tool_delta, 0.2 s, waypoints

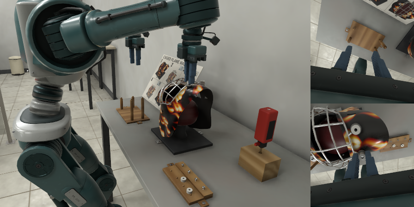R 125 207 796, 1 100 0, 42 0 -91, 16. L -98 218 1177, 1 100 0, 59 0 -81, 46. Base. Camera 489, 1 35 94, 100 -2 0

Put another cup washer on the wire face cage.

R500500503500500500484 L500500500
